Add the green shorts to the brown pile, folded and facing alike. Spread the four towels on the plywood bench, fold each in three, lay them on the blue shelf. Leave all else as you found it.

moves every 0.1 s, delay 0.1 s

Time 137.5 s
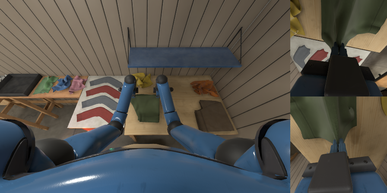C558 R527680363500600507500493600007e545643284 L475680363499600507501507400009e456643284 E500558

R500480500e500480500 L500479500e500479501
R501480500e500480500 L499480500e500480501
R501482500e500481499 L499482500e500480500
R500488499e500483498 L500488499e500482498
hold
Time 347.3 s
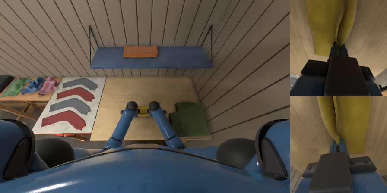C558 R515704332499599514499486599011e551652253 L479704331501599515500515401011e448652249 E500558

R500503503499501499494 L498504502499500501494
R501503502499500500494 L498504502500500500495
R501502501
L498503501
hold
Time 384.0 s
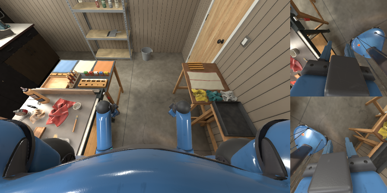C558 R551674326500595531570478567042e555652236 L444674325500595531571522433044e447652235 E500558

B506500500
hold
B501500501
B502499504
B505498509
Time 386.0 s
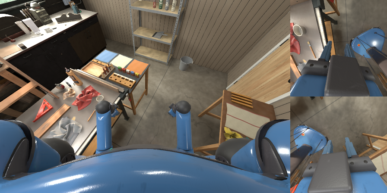C558 R551674326500595531570478567042e555652239 L444674325499595531571522433044e447652236 E500558

B542490572
B543490573
B543490573
B543490573
B543490574
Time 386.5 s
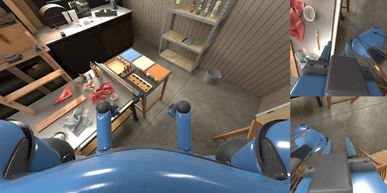C558 R551674326500595531570478567042e555652239 L444674325499595531571522433044e447652236 E500558

B543490573
B543490572
B542490571
B540490569
B539490567
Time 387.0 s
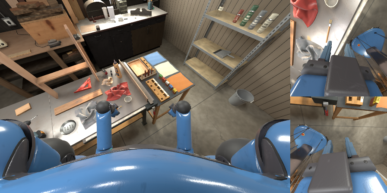C558 R551674326500595531570478567042e555652235 L444674325499595531571522433044e447652234 E500558

B538491564
B536491561
B534491558
B532492554
B529493550
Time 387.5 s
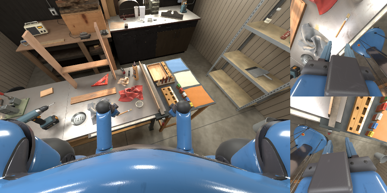C558 R551674326500595531570478567042e555652238 L444674325499595531571522433044e447652235 E500558

B527493546
B524493541
B521494537
B518495532
B516496526
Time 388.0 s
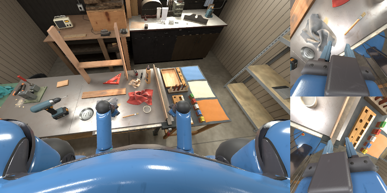C558 R551674326500595531570478567042e555652237 L444674325499595531571522433044e447652235 E500558

B513496521
B509497516
B506498511
hold
hold
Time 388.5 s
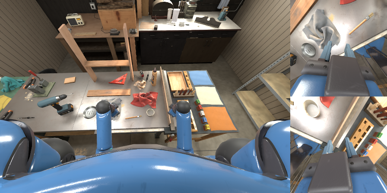C558 R551674326500595531570478567042e555652235 L444674325499595531571522433044e447652234 E500558

hold
hold
hold
hold
B500501501
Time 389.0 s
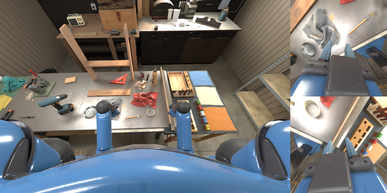C558 R551674326500595531570478567042e555652236 L444674326499595531571522433044e447652235 E500558

B500508506
B501518513
B501529521
B501539528
B501546533
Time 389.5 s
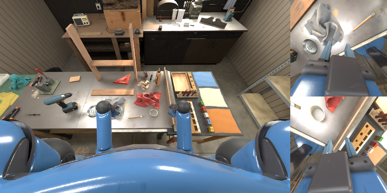C558 R550674326499595531571478567042e553652235 L443673325499595531571523433044e445652235 E500558

B502551536
B501552537
B501551537
B501547535
B501540530
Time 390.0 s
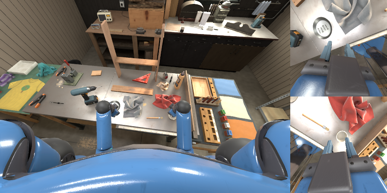C558 R552674326500595531570478567042e553652236 L444674325500595531571522433044e445652234 E500558

B501532524
B501523517
B501512509
hold
hold
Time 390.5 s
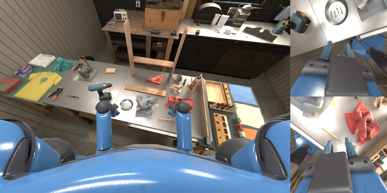C558 R552673326501595531570477567042e557652235 L445674325500595531571522433044e449652235 E500558

hold
hold
hold
R496500500 L498501500
R494502501499497500500 L504503501499503500500
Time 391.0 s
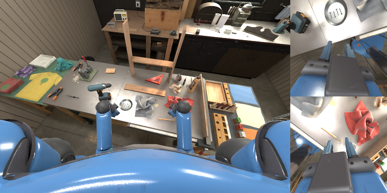C558 R551674326500595531570478567042e555652235 L444674325499595531571522433044e447652235 E500558

R492505501498494500494 L512506502498507501497
R487509503497491499500 L520509504496511502500
R482512504496488499488 L525512505495514502500
R479512504496487499500 L526514506495514502496
R478512503496487499495 L524514506495514502497
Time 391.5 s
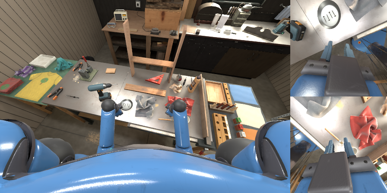C558 R544678327497597526558481579030e555652240 L453679327502597525557519420039e445652240 E500558

R477512503496487499500 L523514506496515502500
R478513503496487500494 L523514505496515501500
R478514502497487501500 L524514504495515501500
R478514503497486501494 L524515504495515502497
R477515503497485501500 L522516505496515502500
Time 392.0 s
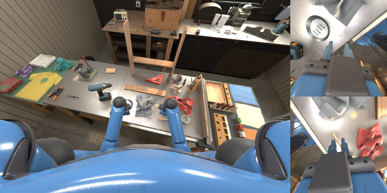C558 R532686329492598518536486592013e555652245 L466687330503599515531513406035e447652248 E500558

R475516503497485502496 L519517505496515502500
R474517501497485503500 L516518504497514502500
R473518501497485504492 L515518504497514502500
R474521501498486505500 L514521503497513502500
R477524501498488504500 L513523504498512501500
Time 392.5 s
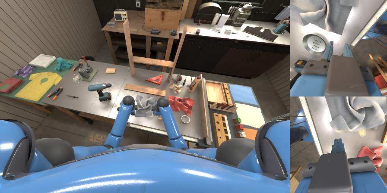C558 R517696330484598508509493599000e553652251 L476697333502600507503507400035e450652255 E500558

R485522501499492503500 L509522502498507501500
R493518500 L504518500499502500500
R498510499 L501510499
L500503499
L500499500501500500500
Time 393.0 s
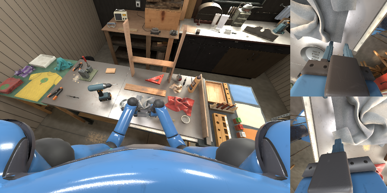C558 R512705330480598505499494600000e552652252 L479707333501600504495504400035e451652256 E500558

L500499500
L500500500
R501502501 L501503500
R501506501 L502506500
R501509500 L502509501501500500500
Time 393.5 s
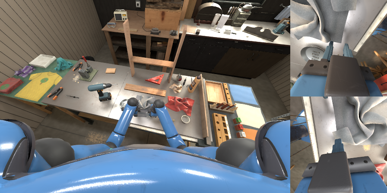C558 R512706330480598505500494600000e552652252 L480708333501600505494505400035e451652256 E500558

R502511500 L503512501
R502512500 L503513500501500500500
R502512500 L503513500
R502510500 L502511500
R501507500 L502507501501500500500
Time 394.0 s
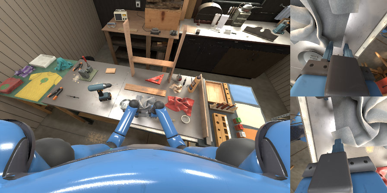C558 R513712331480598505500494600000e552652252 L481714334501600506494506400035e451652256 E500558

L501503501
hold
R500500500
hold
hold
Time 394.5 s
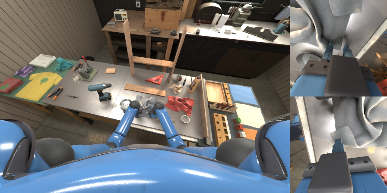C558 R513714331480598505500494600000e552652252 L482716334501600507494507400035e451652256 E500558

R500500500 L500501500
R500501500 L500502500
R499502500 L500502500
L500501500
R500501500 L500501500
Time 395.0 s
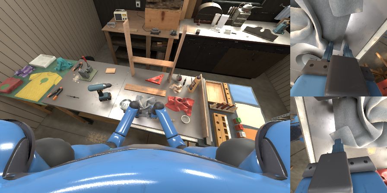C558 R513714331480598506500494600000e552652252 L482717334501600507494507400035e451652256 E500558

R500501500 L500502500500500500493
R500501500 L500501501
L500500502500500500488
R500501500 L500500503
L500500503500500500482
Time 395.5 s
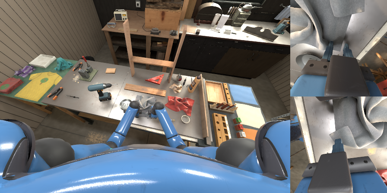C558 R513715331480598506500494600000e552652253 L482717335501600507494507400035e451651257 E500558

L500500502
R500500500 L500500502500500500476
R500501500 L500500502
L501500502500500500491
R500501499 L501500503
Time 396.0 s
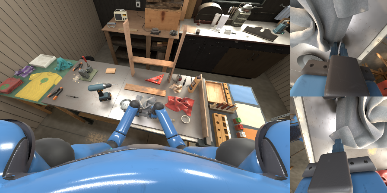C558 R513715331480598505500494600000e552652253 L482717336501600507494507400006e452651258 E500558

L500501503500500500495
L500501503
R500501500 L500501503
hold
L500501500
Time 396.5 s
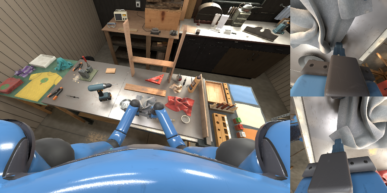C558 R513716331480598506500494600000e552652252 L482718338501600507494507400000e452651260 E500558

R500501500 L500502500
hold
hold
hold
R500500501
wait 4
L497502499500501500500
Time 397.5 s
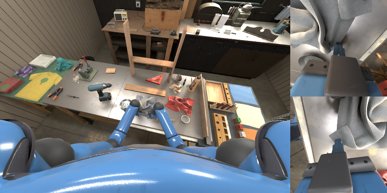C558 R513716331480598506500494600000e552652253 L482718338501600507494507400000e452651260 E500558

L491502497500503500500
R500500500 L486502496500503500500
L485502496500503500500
L485502496500503500500
L485503495499503500500
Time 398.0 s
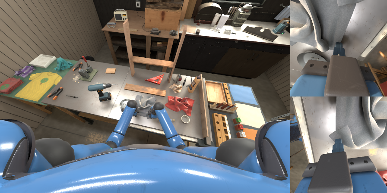C558 R513716331480598506500494600000e552652253 L476718336502600508489508401000e450652256 E500558

L485503495499503500500
L485503495500504500500
L485503495500504500500
L485503495499503501500
L485503496499503501500
